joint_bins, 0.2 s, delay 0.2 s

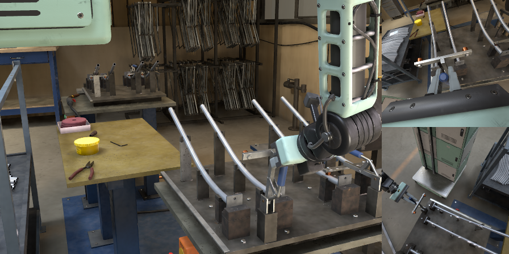R joints -16 81 4 87 94 52 13, 667 227 869, -7 84 -54, 100 8 0, 16. Torso joints 874. Camera 292 -484 1158, 24 94 -26, 97 -26 -2

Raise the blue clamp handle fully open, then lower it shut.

114 125 131 121 130 110 141 1 128
